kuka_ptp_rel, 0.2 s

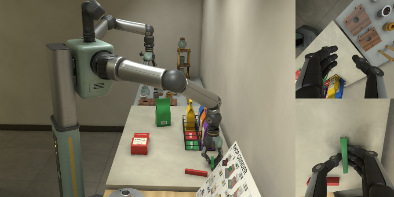R joints 89 65 -120 82 -57 2 144, 499 -507 22, 3 -2 -100, 81 -58 4, 9, tips 0 -14 144, 23 13 146, 0 13 147, -23 12 146. L joints 125 40 -139 78 -72 30 -43, 601 399 275, 0 0 -100, 96 27 0, 38, tips 0 29 145, 23 -27 146, 0 -27 147, -23 -27 147. Torso joints 741. Base. Camera -386 -1587 821, 42 85 -32, 90 -44 -1

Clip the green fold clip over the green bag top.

R: GRIP(0.0)
R: SET_thumb({thumb_x 0.0, thumb_y -0.3, thumb_z 1.4})
L: GRIP(38.5)
